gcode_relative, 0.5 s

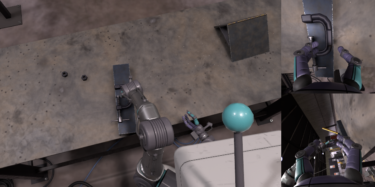R 307 166 107, 41 91 -1, -18 7 -98, 34, tips 0 -23 96, 8 22 97, -8 22 97. L 264 416 105, 16 22 -96, 50 -86 -11, 38, tips 0 25 96, 8 -24 97, -8 -24 96. Camera -14 187 1051, 30 19 -93, 51 -86 -1

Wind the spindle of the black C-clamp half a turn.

T1 G91 G1 X0.0 Y0.0 Z0.0 A0.0 B0.0 C0.0 S34.2
T2 G91 G1 X-22.2 Y-21.0 Z67.3 A0.0 B0.0 C0.0 S37.5
